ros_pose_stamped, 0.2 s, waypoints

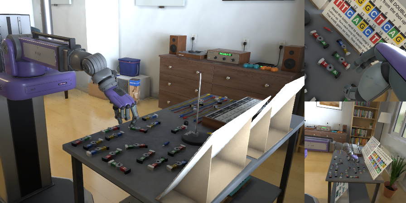R 653 43 152, -2 6 -100, 97 23 -1, 34, tips 15 23 122, 24 72 123, 6 73 123, -9 32 78, -19 32 71. Base. Camera 1295 -597 525, -60 74 -31, 77 64 3
pose: {position: {x: 0.6532, y: 0.0428, z: 0.1520}, orientation: {x: -0.621, y: -0.783, z: -0.016, w: 0.026}}
gripper: {position: 0.0343}
thumb: {thumb_x: 0.0152, thumb_y: 0.0231, thumb_z: 0.1219}
index: {index_x: 0.0235, index_y: 0.0721, index_z: 0.1229}
middle: {middle_x: 0.0060, middle_y: 0.0727, middle_z: 0.1225}
ring: {ring_x: -0.0090, ring_y: 0.0316, ring_z: 0.0781}
little: {little_x: -0.0188, little_y: 0.0318, little_z: 0.0706}
base: {forward: 0.0000, left: 0.0000, turn_left: 0.000}

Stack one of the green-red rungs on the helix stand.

pose: {position: {x: 0.6586, y: 0.1141, z: 0.1299}, orientation: {x: -0.638, y: -0.769, z: -0.023, w: 0.029}}
gripper: {position: 0.0346}
thumb: {thumb_x: 0.0153, thumb_y: 0.0228, thumb_z: 0.1220}
index: {index_x: 0.0236, index_y: 0.0723, index_z: 0.1225}
middle: {middle_x: 0.0060, middle_y: 0.0729, middle_z: 0.1227}
ring: {ring_x: -0.0092, ring_y: 0.0310, ring_z: 0.0771}
little: {little_x: -0.0183, little_y: 0.0321, little_z: 0.0712}
base: {forward: 0.0000, left: -0.0001, turn_left: 0.000}
